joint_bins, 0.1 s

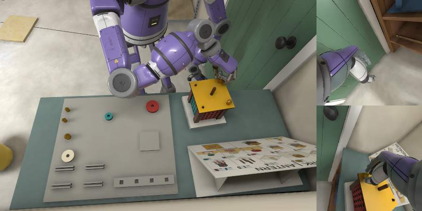R joints 86 14 -71 122 33 -89 54, 410 119 1003, 10 7 -99, 78 61 13, 16, tips 15 31 125, 24 62 126, 6 62 126, -10 40 66. L joints 31 35 -96 62 -17 -55 158, 168 302 471, -5 -6 -100, -64 -77 8, 40, tips 15 -19 124, 21 -74 125, 4 -74 125, -12 -75 122. Torso joints 449. Base. Camera 682 -299 1572, -41 22 -89, 43 90 2

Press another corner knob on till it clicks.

128 128 128 128 128 128 128 13 128 129 128 128 126 128 128 127 128 128 128 128 128 128 128 128 128 128 128 107 128 128 128 128 128 128 128 128 128 128 128 128 128 128 128 128
